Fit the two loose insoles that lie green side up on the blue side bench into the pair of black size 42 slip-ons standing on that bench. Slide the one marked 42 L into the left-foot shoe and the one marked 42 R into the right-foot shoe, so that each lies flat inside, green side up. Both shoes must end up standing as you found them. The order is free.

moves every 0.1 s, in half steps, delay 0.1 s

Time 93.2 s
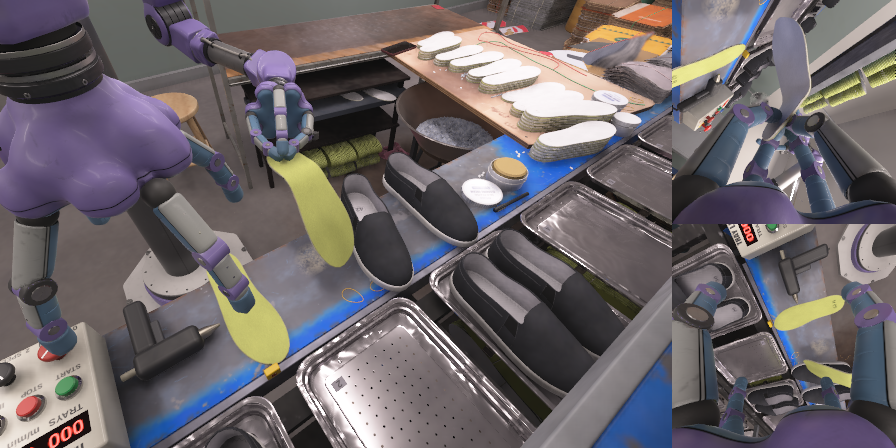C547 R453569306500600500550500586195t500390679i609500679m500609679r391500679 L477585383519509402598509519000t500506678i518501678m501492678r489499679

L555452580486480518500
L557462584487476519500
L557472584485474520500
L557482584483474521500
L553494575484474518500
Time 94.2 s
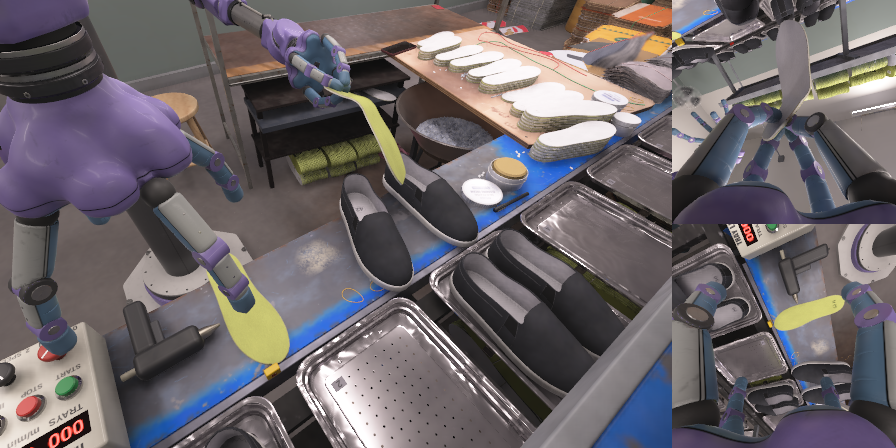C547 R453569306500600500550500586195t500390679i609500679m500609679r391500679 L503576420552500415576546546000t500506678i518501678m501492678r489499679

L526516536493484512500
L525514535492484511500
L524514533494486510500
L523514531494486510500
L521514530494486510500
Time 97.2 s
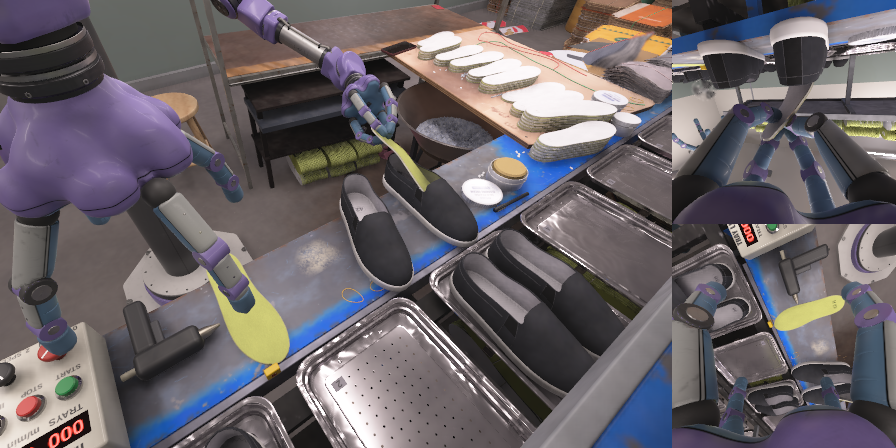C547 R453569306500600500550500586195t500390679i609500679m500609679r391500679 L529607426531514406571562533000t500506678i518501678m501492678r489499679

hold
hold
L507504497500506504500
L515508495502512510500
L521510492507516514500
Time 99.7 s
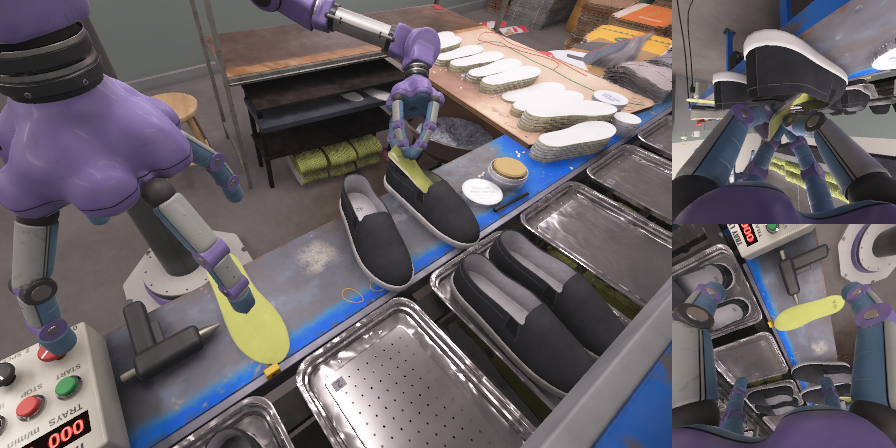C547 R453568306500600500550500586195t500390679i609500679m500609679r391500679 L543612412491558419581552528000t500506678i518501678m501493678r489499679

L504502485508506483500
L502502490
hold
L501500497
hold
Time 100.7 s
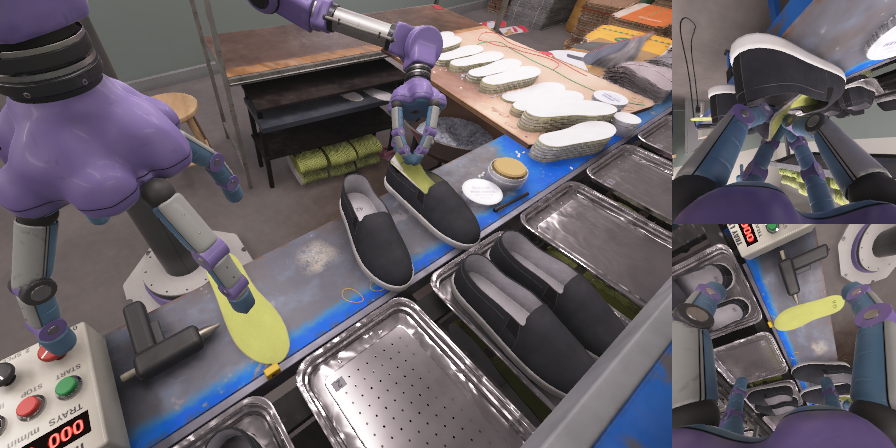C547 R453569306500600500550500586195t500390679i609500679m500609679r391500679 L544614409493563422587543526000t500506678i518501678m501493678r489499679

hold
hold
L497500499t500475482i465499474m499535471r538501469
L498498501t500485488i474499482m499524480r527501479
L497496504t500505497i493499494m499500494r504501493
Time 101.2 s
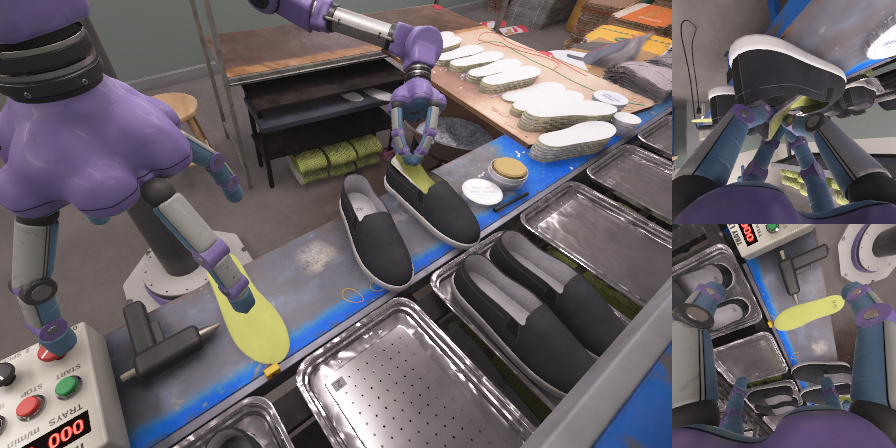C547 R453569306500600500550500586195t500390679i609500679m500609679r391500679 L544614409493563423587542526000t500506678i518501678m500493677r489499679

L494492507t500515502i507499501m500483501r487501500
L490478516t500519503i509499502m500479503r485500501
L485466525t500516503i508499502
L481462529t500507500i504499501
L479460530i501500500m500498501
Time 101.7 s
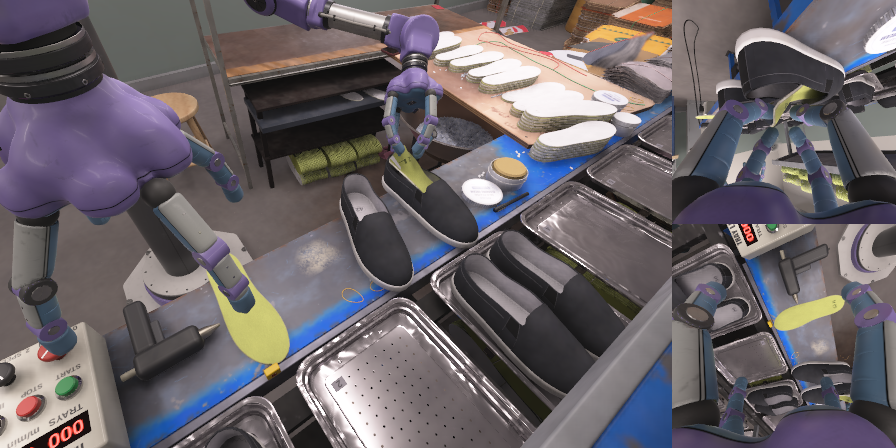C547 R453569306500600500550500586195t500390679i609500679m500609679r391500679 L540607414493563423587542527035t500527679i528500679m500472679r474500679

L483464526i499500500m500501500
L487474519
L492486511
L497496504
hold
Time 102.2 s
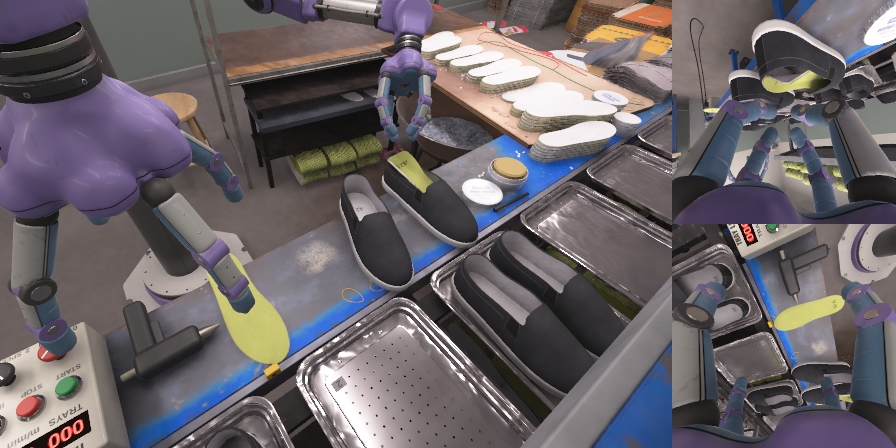C547 R452568306500600500550500586195t500390679i609500679m500609679r391500679 L537601418493563423587542526034t500527679i527500679m500473679r473500679

hold
L503486488504502494500t500506500i506500500m500494500r494500500
L505472473507504486500t500518500i518500500m500482500r482500500
L506460457511508477500t500528500i529500499m500471500r471500500
L506458446516510473500t500529501i535500500m500464500r464500500
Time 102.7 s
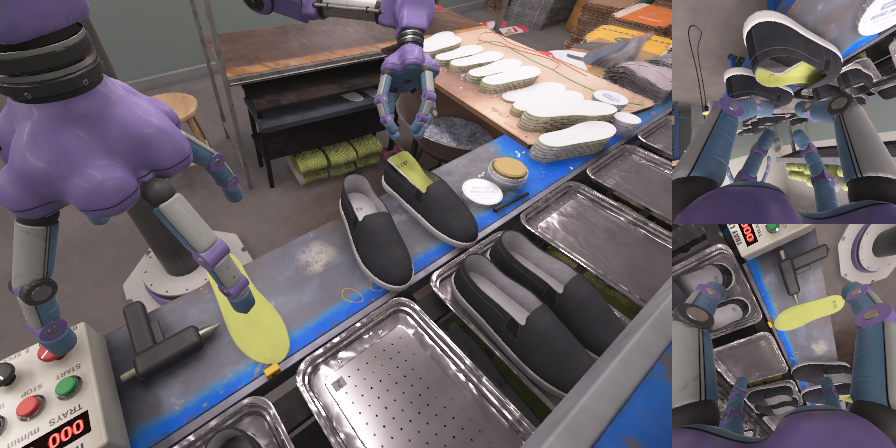C547 R453569306500600500550500586195t500390679i609500679m500609679r391500679 L538597413497567426591532525068t500545679i543500679m500457679r458500679

L508464441517512470500t500536500i538500500m500462500r462500500
L506480442517512470500t500538500i538500500m500462500r462500500
L507498444515510471500t500540499i538500499m500462499r462500499
L507514448515508475500t500530500i528500500m500472500r472500500
L507530463510506484500t500514500i519500499m500481499r481500499
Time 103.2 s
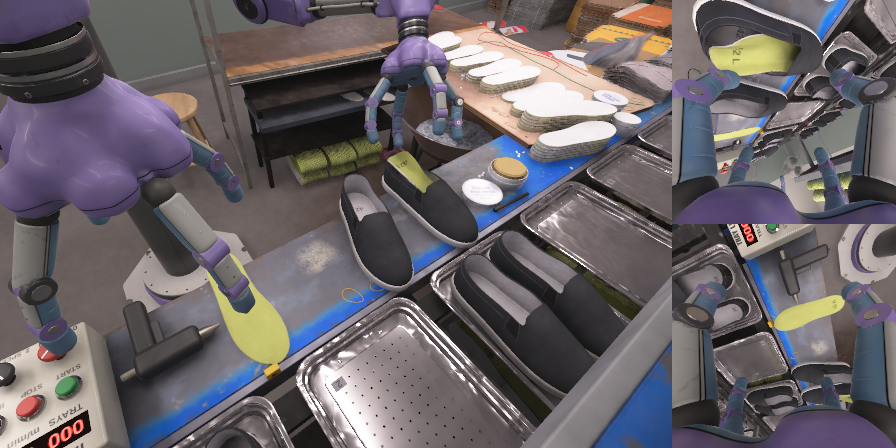C547 R453569306500600500550500586195t500390679i609500679m500609679r391500679 L541593400508576436598506519176t500599680i597500680m500403680r403500680

L505540482t500506499
L504542494501500497500t500503499
L504536494
L504532494t500501500
L504536494t500499500
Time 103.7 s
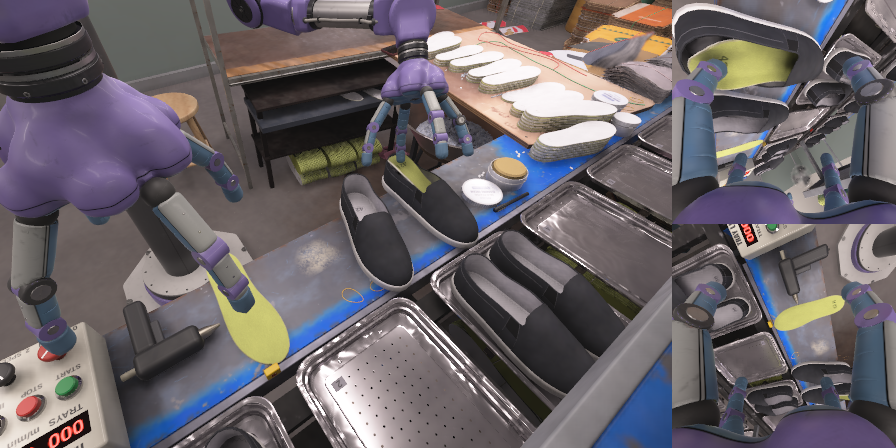C547 R452568306500600500550500586195t500390679i609500679m500609679r391500679 L543602396511579439599500517195t500611679i607500680m500390679r390500679

L501538493i503500499
L503528492
L504520494
L505520496
L505520496
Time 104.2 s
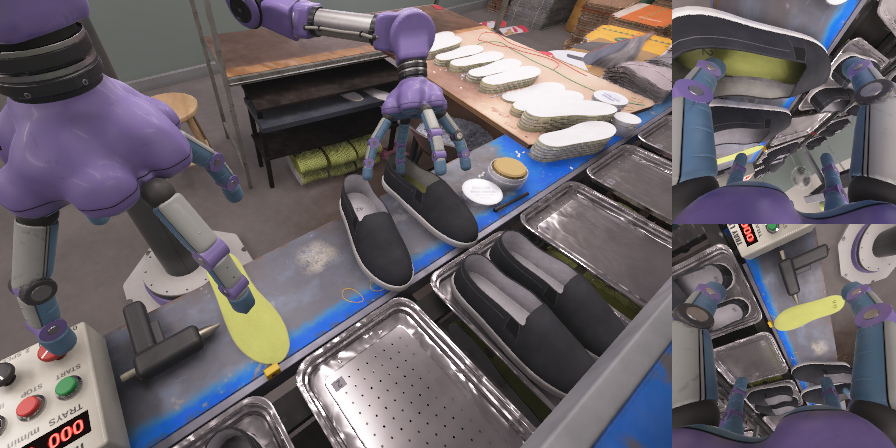C547 R453569306500600500550500586195t500390679i609500679m500609679r391500679 L543610394510578438599500517195t500610679i610500679m500390679r390500679

L505518496
L505516496
L503516496
L501510497
hold
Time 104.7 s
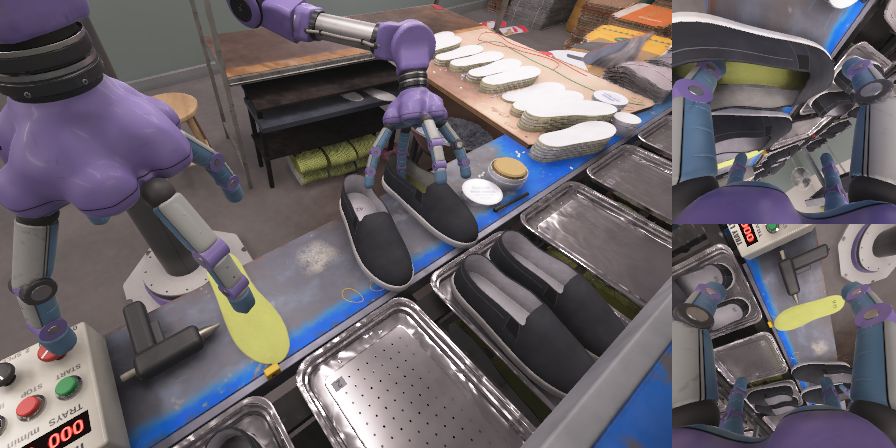C547 R453568306500600500550500586195t500390679i609500679m500609679r391500679 L544614393511578438599500517195t500610679i610500679m500390679r390500679

hold
L498484501t500494500i494500500m500506500r506500500
L495462504t500487500i488500500m500512500r512500500
L494444507i488500500m500511500r512500500
L493438508t500492500i489500500m500511500r511500500
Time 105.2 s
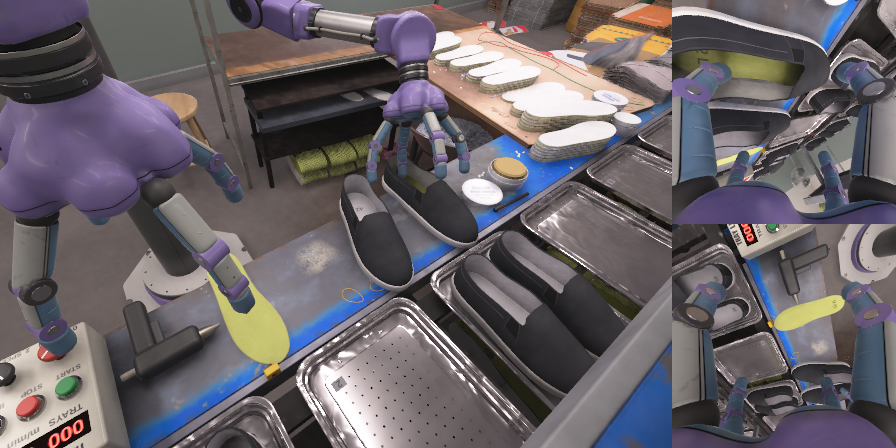C547 R453569306500600500550500586195t500390679i609500679m500609679r391500679 L543607394511578438598500517177t500598679i598500679m500401679r402500679

L480436509496502500500t500495500i489500500m500511500r511500500
L459442511492506502500t500495500i489500500m500511500r511500500
L429464514487508501500t500494500i489500500m500511500r511500500
L405484514483512501500t500493500i489500500m500511500r511500500
L390496514479514503500t500492500i489500500m500511500r511500500
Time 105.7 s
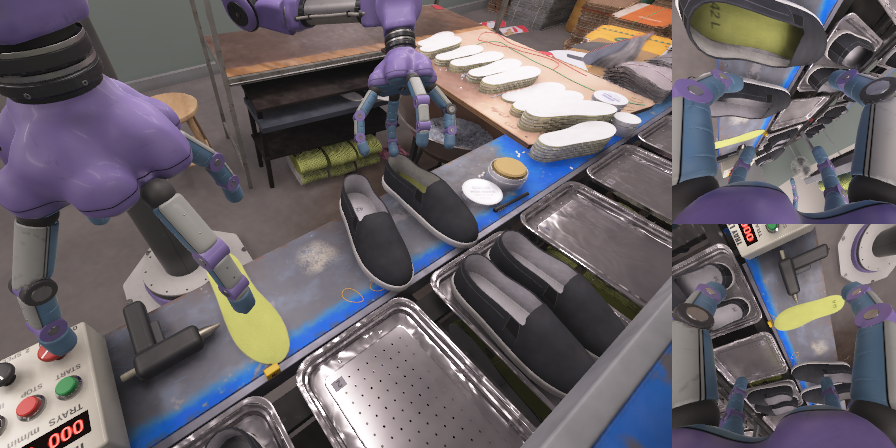C547 R453569306500600500550500586195t500390679i609500679m500609679r391500679 L532595396509574433599500514154t500590679i583500679m500416679r417500679

L391496514479514503500t500491500i489500500m500511500r511500500
L391498514480514505500t500491500i488500500m500512500r512500500
L389498513478514506500t500491500i488500500m500512500r512500500
L389500513478514504500t500491500i488500500m500512500r512500500
L390502510478514504500t500491500i488500500m500512500r512500500
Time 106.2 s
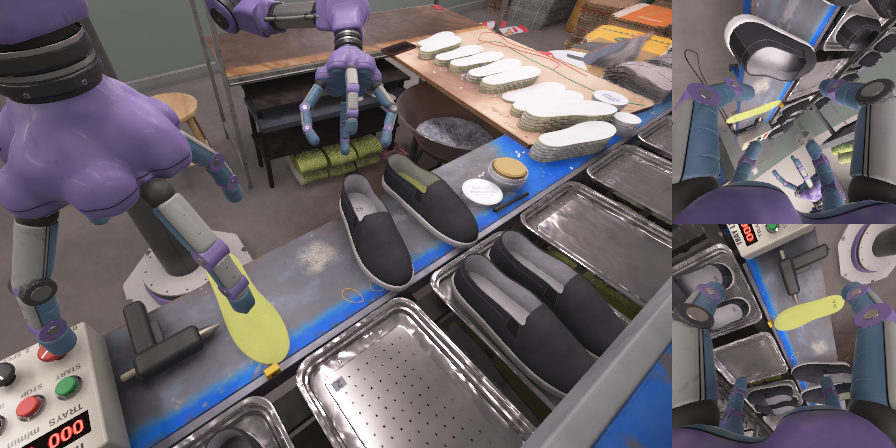C547 R453569306500600500550500586195t500390679i609500679m500609679r391500679 L499593399498559419600504501119t500574679i564500679m500436679r436500679

L389508504478514504500t500489500i495500500m500505500r505500500
L391514498479514503500t500488500i495500500m500506500r505500500
L392522491479514503500t500488500r504500500
L396530485479514503500t500497500i493500499m500507499r507500499
L400540476479512503500t500490497i481500495m500519495r519500495
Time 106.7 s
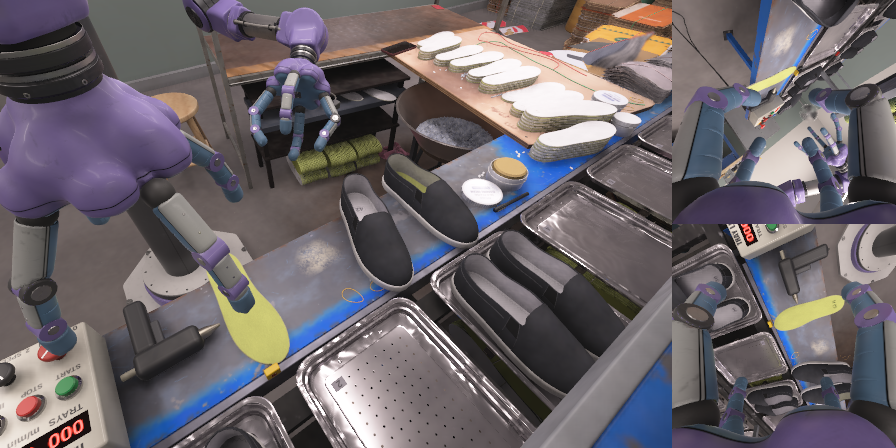C547 R453569306500600500550500586195t500390679i609500679m500609679r391500679 L470597397487543411599504488093t500558679i555500679m500445679r446500679

L406548469481512502500t500496499i495500499m500505499r504500499
L413558461481512502500t500498500i506500501m500495501r494500501
L421564455483512501500
L424566452486510502500t500501501i506500501r494500501
L428566450486510502500
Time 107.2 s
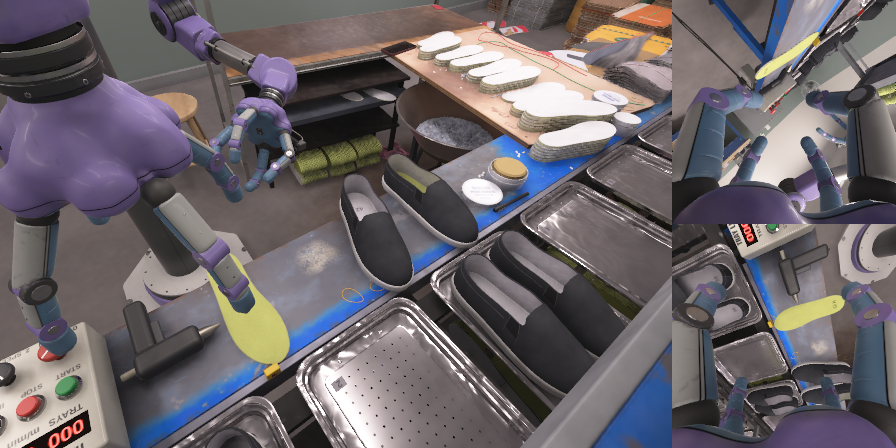C547 R453569306500600500550500586195t500390679i609500679m500609679r391500679 L449610388479529407598502479088t500555678i554500679m500447679r446500678

L435566451487510501500
L449566453487510501500
L469564457490508502500
L487562462492506502500
L497550470496504500500
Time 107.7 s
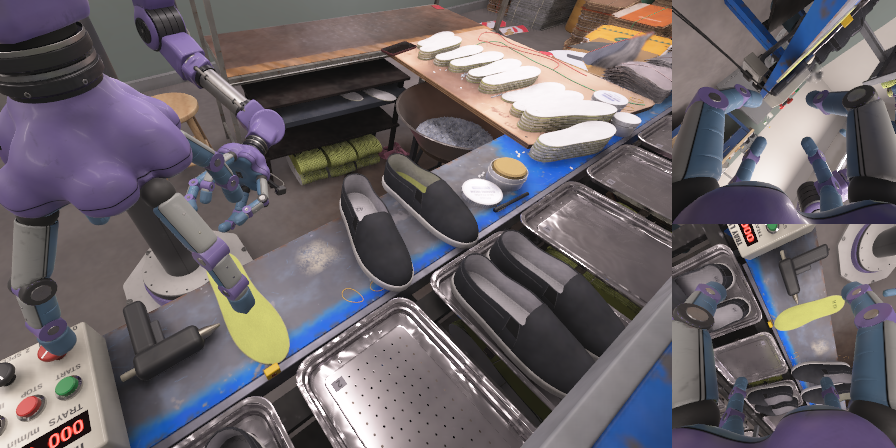C547 R453569306500600500550500586195t500390679i609500679m500609679r391500679 L435629374470516406595501470089t500555679i554500679m500446679r446500679

L503538479497504499500
L503522488
hold
hold
hold
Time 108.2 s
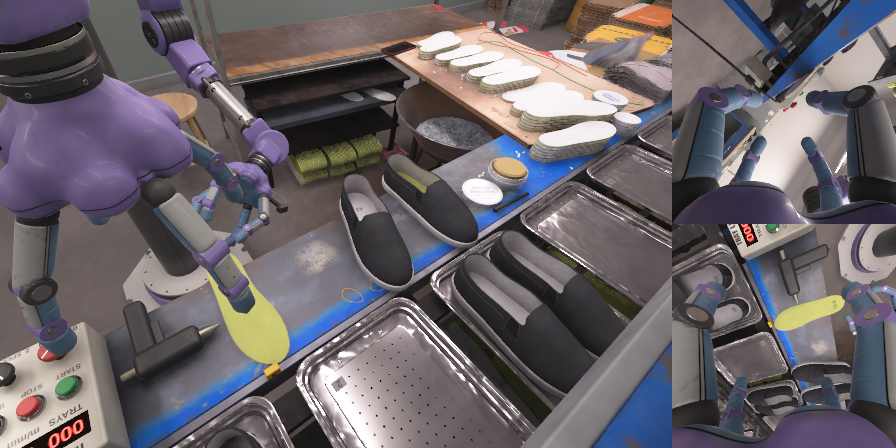C547 R453569306500600500550500586195t500390679i609500679m500609679r391500679 L435634371469515406595500468089t500555679i554500679m500446679r446500679

L505502487t500495500i496500500m500505500r504500500
L509502472
L512502464t500495500i496500500r504500500
L512502464t500495500i496500500m500505500r504500500
L512502464t500495500i496500500r504500500
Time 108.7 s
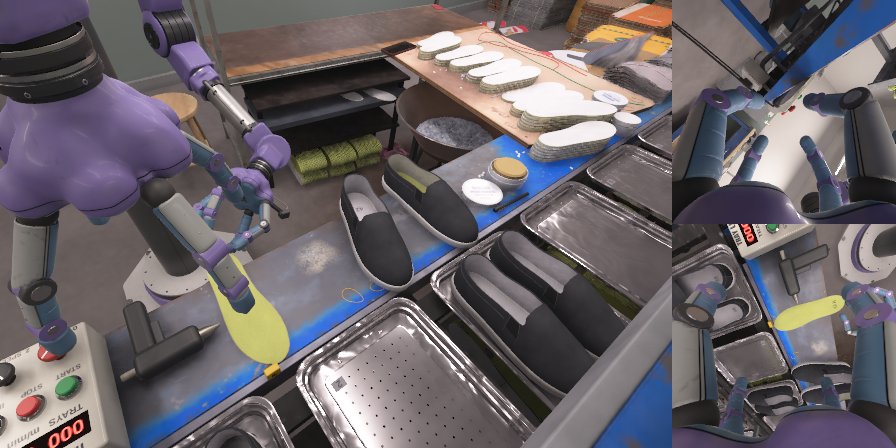C547 R453568306500600500550500586195t500390679i609500679m500609679r391500679 L438634364469515406595500468077t500548679i550500679m500451679r450500679

L512500464t500495500i496500500m500504500r504500500
L512502464t500495500i496500500m500504500r504500500
L512502464t500495500i496500500m500504500r504500500
L510502464t500495500i496500500m500504500r504500500
L508502470t500495500i496500500m500504500r504500500
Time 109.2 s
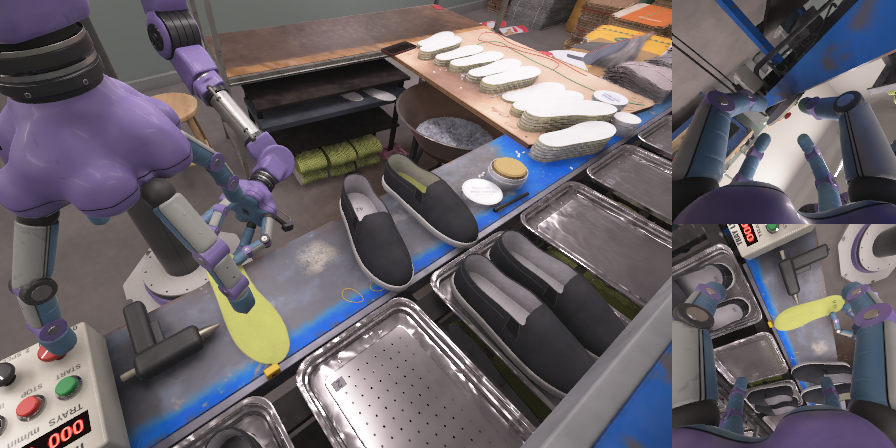C547 R453569306500600500550500586195t500390679i609500679m500609679r391500679 L441635354469515406595500468063t500540679i543500679m500458679r456500678

L505502482t500495500i496500500m500504500r504500500
Lt500495500i496500500m500504500r504500500
Lt500495500i496500500m500504500r504500500
Lt500495500i496500500m500504500r504500500
Lt500495500i496500500m500505500r504500500
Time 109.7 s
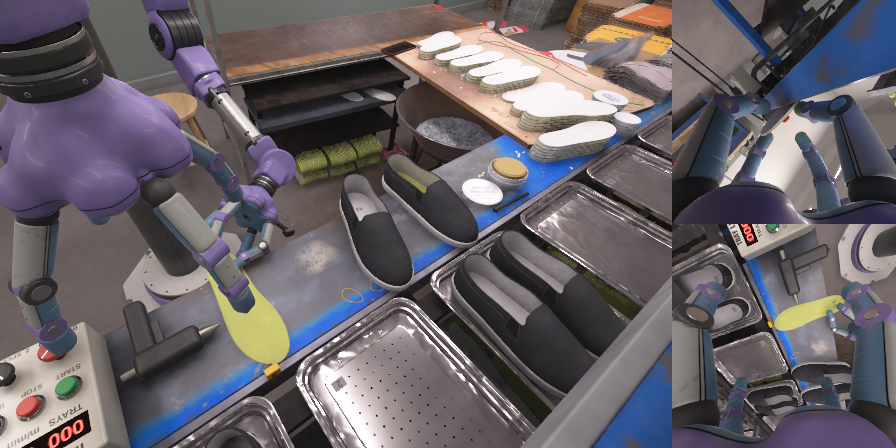C547 R453569306500600500550500586195t500390679i609500679m500609679r391500679 L441635352469515406595500468049t500532679i538500679m500463679r462500679

Lt500495500i496500500m500505500r504500500
Lt500495500i496500500m500505500r504500500
Lt500495500i496500500m500505500r504500500
Lt500495500i496500500m500505500r504500500
Lt500495500i496500500m500505500r504500500
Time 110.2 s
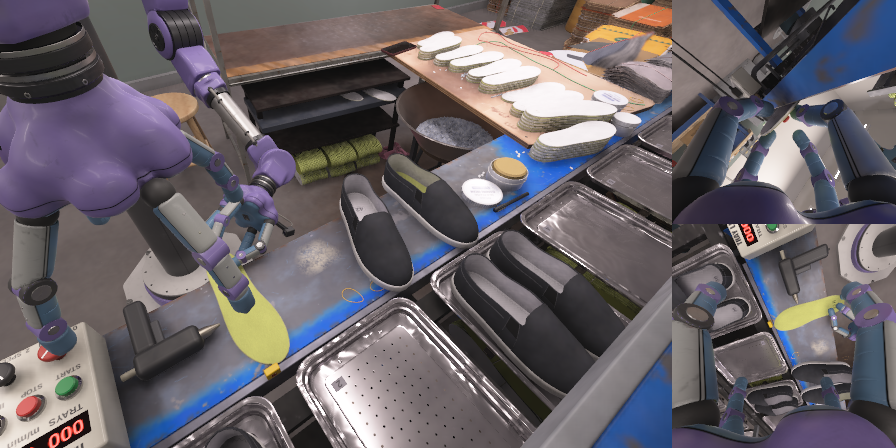C547 R453569306500600500550500586195t500390679i609500679m500609679r391500679 L441635352469515406595500469034t500524679i532500679m500471679r468500679

Lt500495500i496500500m500505500r504500500
Lt500495500i495500500m500505500r504500500
Lt500495500i495500500m500505500r505500500
Lt500495500i495500500m500505500r505500500
Lt500495500i495500500m500505500r505500500
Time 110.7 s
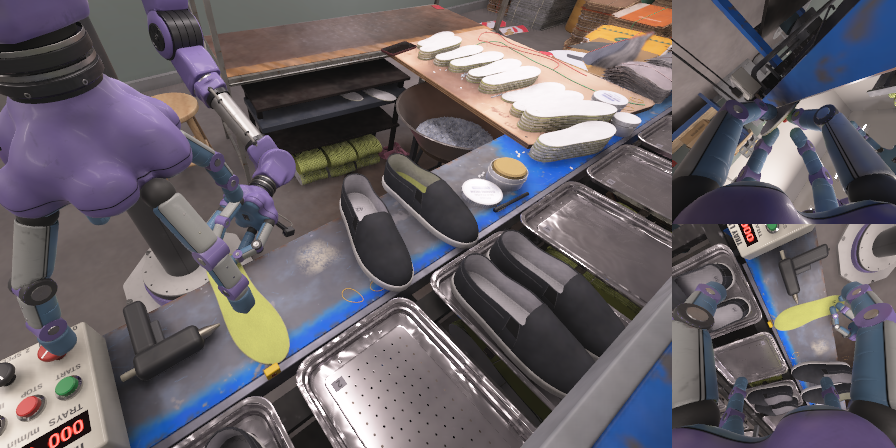C547 R453569306500600500550500586195t500390679i609500679m500609679r391500679 L441635352469515406595500469019t500516679i525500679m500478679r474500679

Lt500495500i495500500m500506500r505500500
Lt500494500i495500500m500506500r505500500
Lt500494500i499500500m500506500r505500500
Lt500494499m500506499r505500500
Lm500507499r505500500
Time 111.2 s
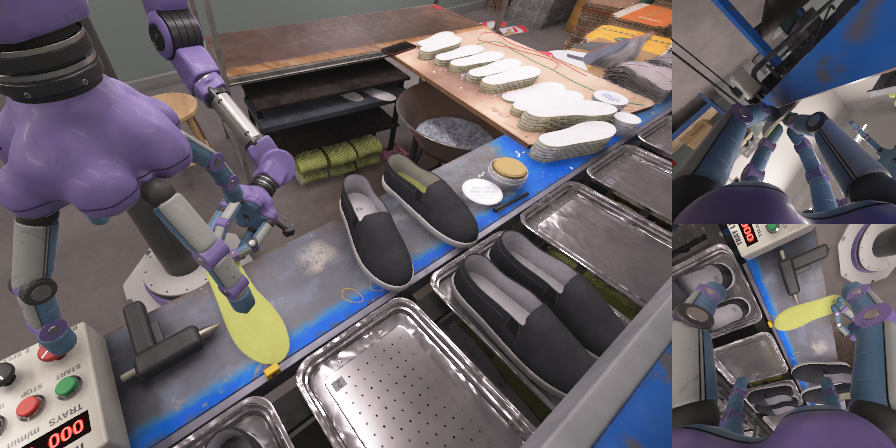C547 R453569306500600500550500586195t500390679i609500679m500609679r391500679 L441635352469515406595500469002t500507679i523499680m500486679r481500679

Lm500506499r506500499
Lm500506500r506500500
Lr506500499
Lt500499500r507500499
Lm500504498r508500498
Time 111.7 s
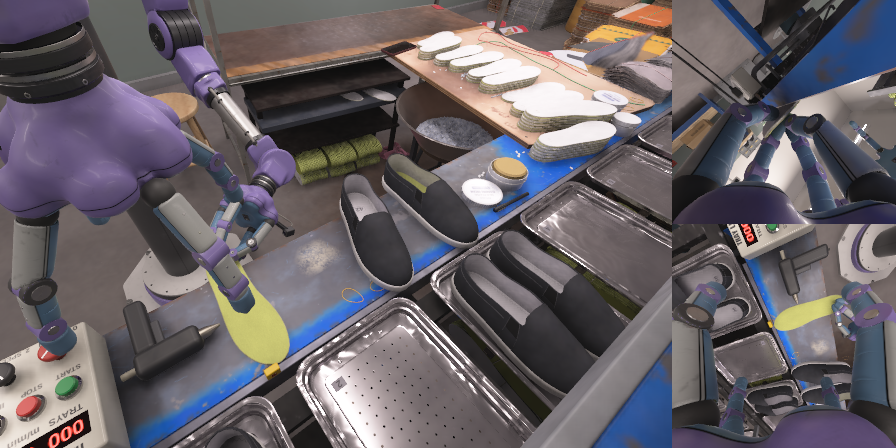C547 R453569306500600500550500586195t500390679i609500679m500609679r391500679 L441635352469515406595500469000t500508680i523499680m500490681r485500681

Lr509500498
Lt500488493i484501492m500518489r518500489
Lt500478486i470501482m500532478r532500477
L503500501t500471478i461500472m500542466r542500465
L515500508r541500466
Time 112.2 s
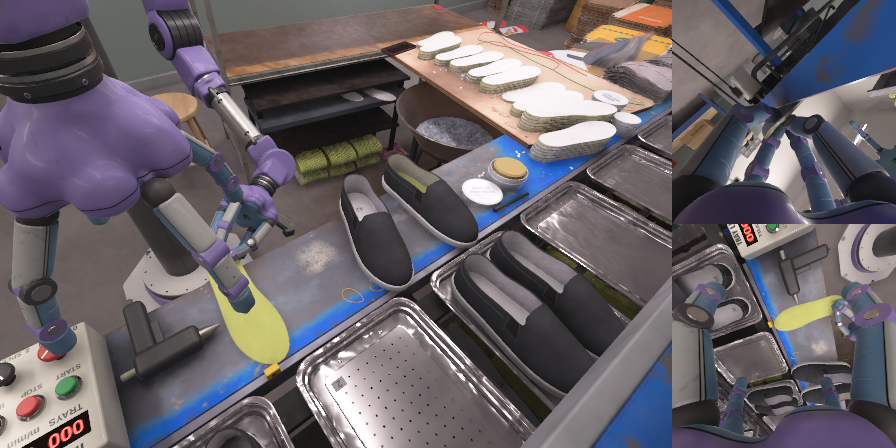C547 R453569306500600500550500586195t500390679i609500679m500609679r391500679 L441635352469515406595500469000t500506679i518500678m500493679r488500680

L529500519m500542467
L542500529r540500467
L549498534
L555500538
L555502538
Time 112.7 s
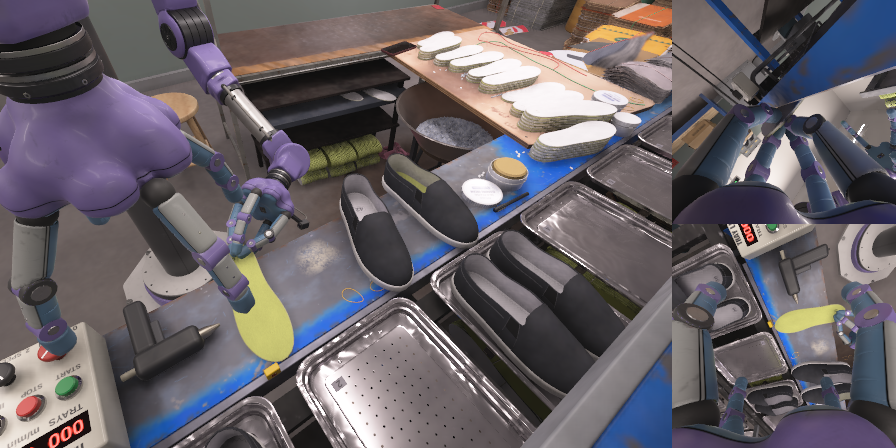C547 R453568306500600500550500586195t500390679i609500679m500609679r391500679 L453635360469515406595500469000t500506679i518501678m500493680r488500680

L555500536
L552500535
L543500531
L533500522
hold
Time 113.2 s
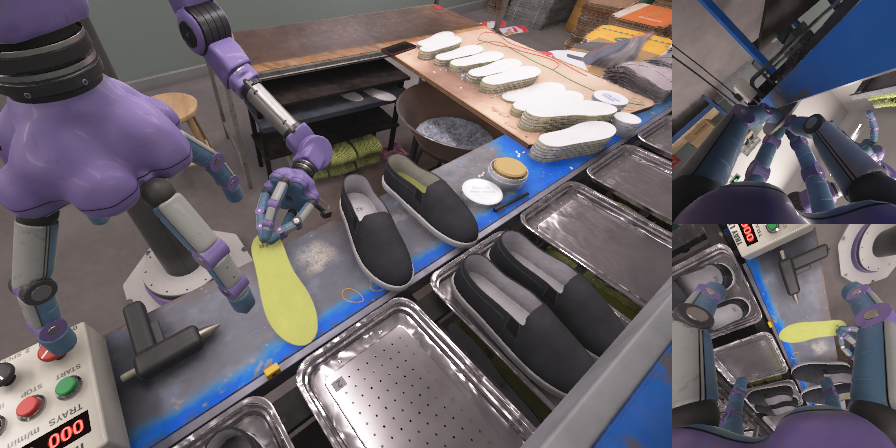C547 R453569306500600500550500586195t500390679i609500679m500609679r391500679 L465635368469515406595500468000t500506679i518501678m500493680r488500680

L505500502
hold
hold
Lt500476482i468499477m500536471r536500471
Lt500492492i482499489m500515487r518500485
Lt500512498i501499498m500486500r495500496
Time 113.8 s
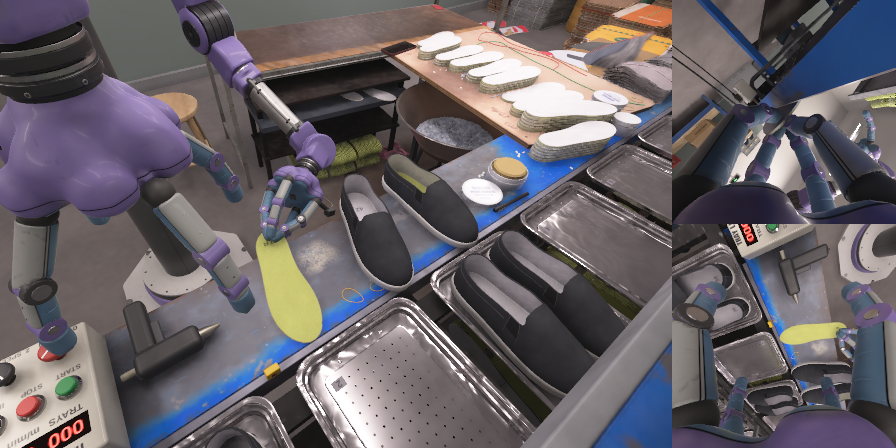C547 R453569306500600500550500586195t500390679i609500679m500609679r391500679 L466635369469515406595500468000t500507679i518501678m500493679r488501680

Lt500517501i508499501m500480500r487499499
Lt500516502i508499502m500480502r488499501
Lt500513502i507500502m501484501
Lt500505500i502500500m501495500
Lt500501500m501500500
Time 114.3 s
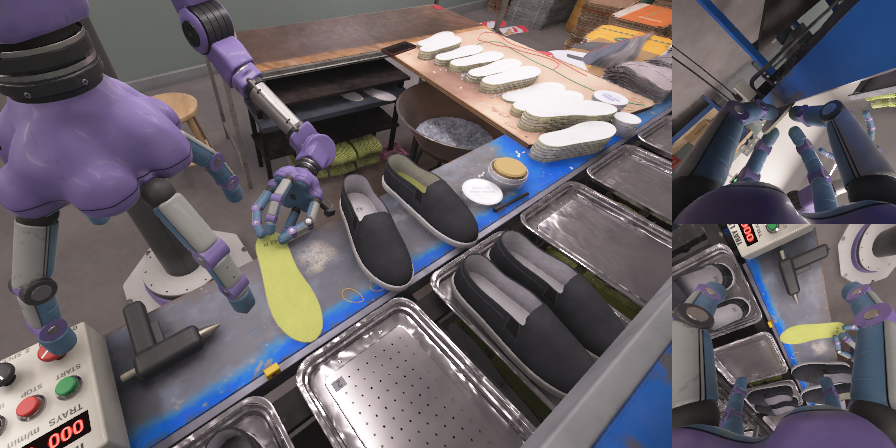C547 R453569306500600500550500586195t500390679i609500679m500609679r391500679 L466635369469515406595500469034t500526679i527500679m500472678r475500679

L499500498498496501500i499500500m500502500
L496500497498490501500
L493500494498482501500
L490500494498472501500i499500500
L489502492498468501500
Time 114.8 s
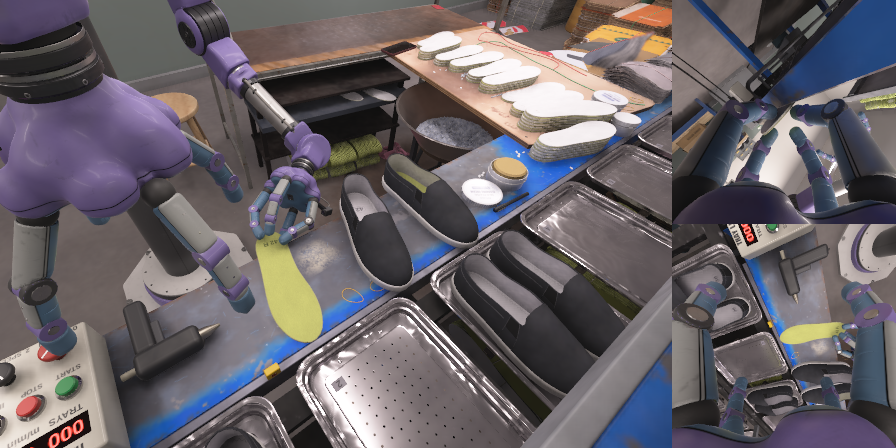C547 R453569306500600500550500586195t500390679i609500679m500609679r391500679 L465635368478514403597500478033t500526679i526500679m500474678r475500679

L488502493497466499500
L490500494497470499500
L494500496498478501500
L496500497498486501500
L497500499
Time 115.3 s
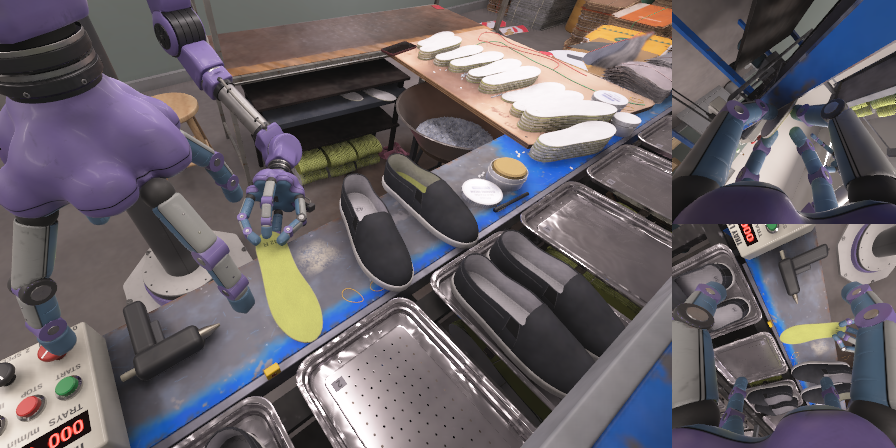C547 R453568306500600500550500586195t500390679i609500679m500609679r391500679 L464635366502512401600500502033t500526679i526500679m500474678r475500679

hold
hold
hold
Lt500496500i495500500m500504500r505500500
L501500502500498500500
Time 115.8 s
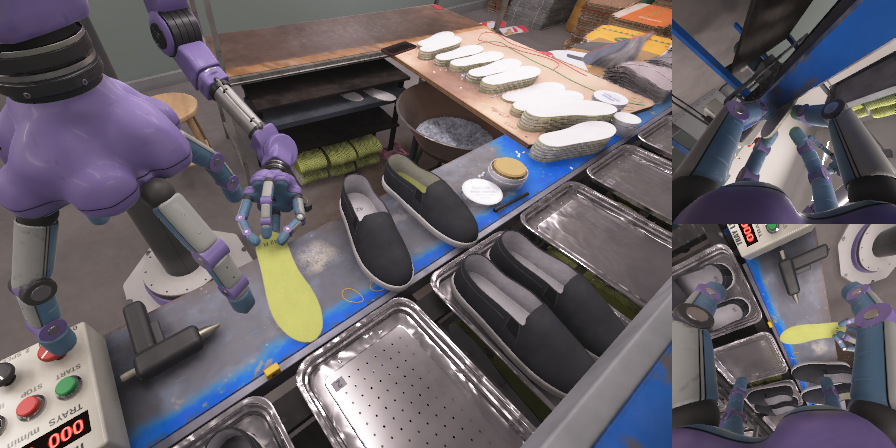C547 R453569306500600500550500586195t500390679i609500679m500609679r391500679 L464635366504512401600500504032t500526679i526500679m500474678r475500679

Lt500496500i495500500m500504500r505500500
Lt500496500i494500500m500504500r505500500
Lt500496500i494500500m500504500r505500500
Lt500495500i499500499m500505500r506500500
Lt500495500m500500499r506500500
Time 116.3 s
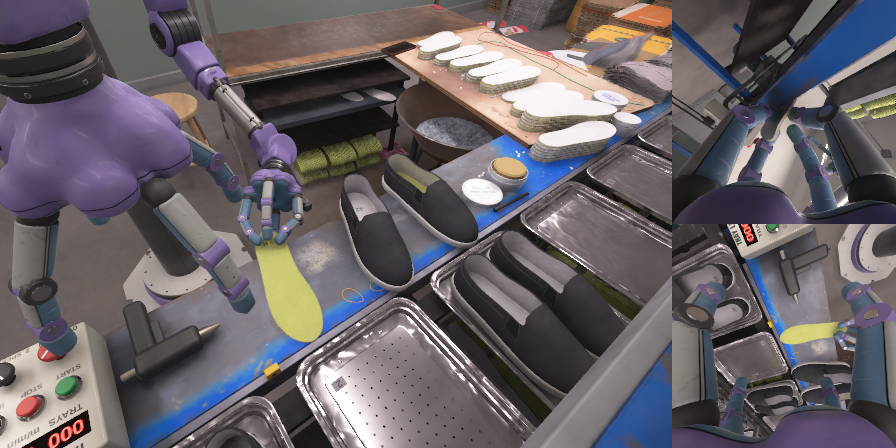C547 R453569306500600500550500586195t500390679i609500679m500609679r391500679 L464635366504512401600500504022t500520679i519500680m500479679r482500679

L502500499t500494500r506500500
Lt500494499r506500499
Lt500494499m500499500r506500499
Lt500494500r506500500
Lt500494500
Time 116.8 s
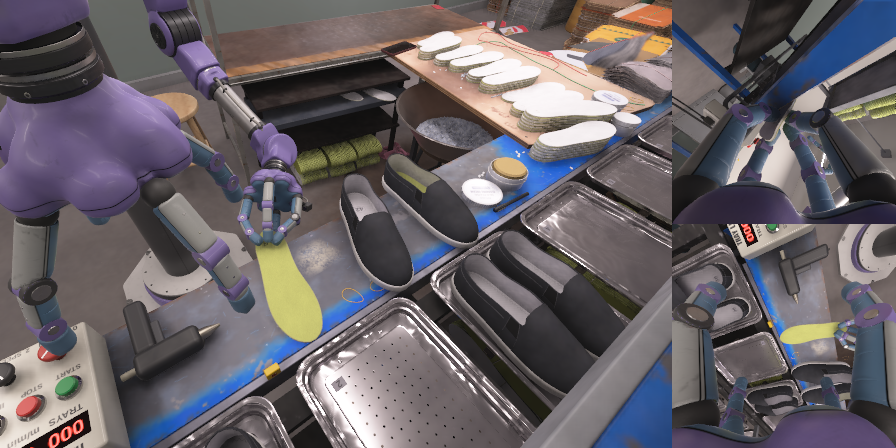C547 R453569306500600500550500586195t500390679i609500679m500609679r391500679 L464635366504512401600500504014t500512679i521500679m500478678r490499680

Lt500497499r503501498
Lt500489492i484501491m500514492r518502488
Lt500479485i470501481m500528483r531502476
Lt500473480i462500472m501535475r539503467
Lt500475481i464500474r537504469
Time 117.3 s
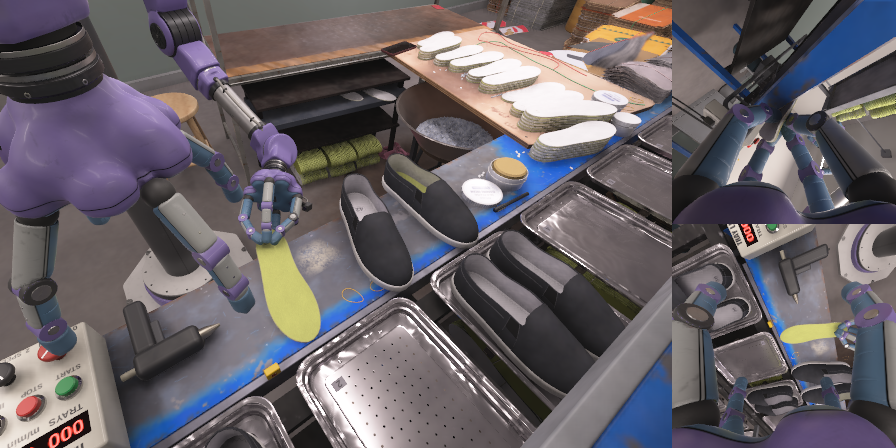C547 R453569306500600500550500586195t500390679i609500679m500609679r391500679 L464635366504512401600500504005t500508678i517500677m499483676r493496678

hold
Lt500476482m501531478
hold
L500498500
L504480503
L507458506
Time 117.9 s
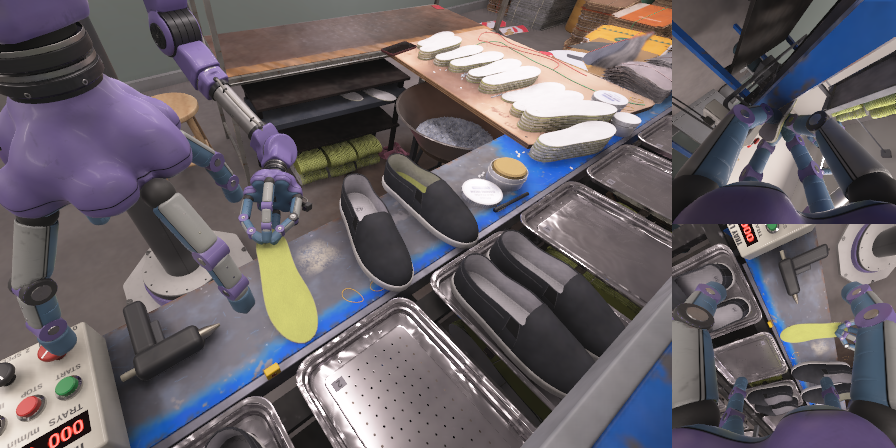C547 R453569306500600500550500586195t500390679i609500679m500609679r391500679 L464634366504512401600500504004t500507677i517500677m499484675r494496678

L512430507
L516410510
L519398513
L521396517499502498500
L526396523500506496500
